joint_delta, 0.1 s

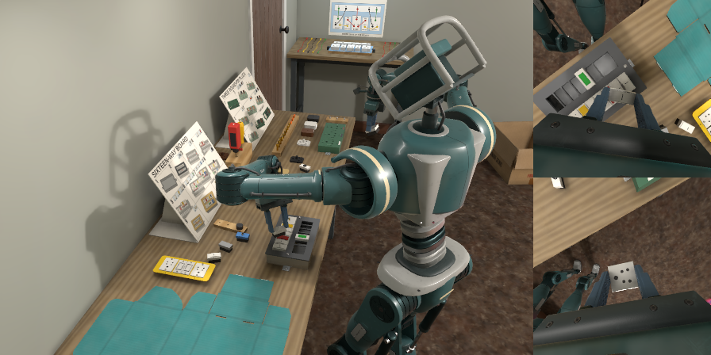R joints 98 51 -105 68 -82 83 -10, 555 -393 213, 2 1 -100, 43 -90 0, 44. L joints 87 52 -107 109 -84 86 -135, 349 245 115, -35 6 -94, 18 98 0, 44. Torso joints 469. Base. Camera -600 961 1047, 69 -49 -53, -59 -81 -2

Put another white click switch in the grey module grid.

R499500500500500498500487 L487446493542454514443486 T501
